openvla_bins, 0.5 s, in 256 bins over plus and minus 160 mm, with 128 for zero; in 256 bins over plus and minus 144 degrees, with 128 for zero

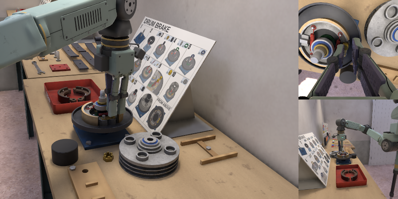R -88 16 738, -7 92 39, 65 34 -68, 15. Base. Camera 410, 7 -92 -39

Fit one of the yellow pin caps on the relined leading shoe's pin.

130 138 129 128 128 128 32 128 128 128
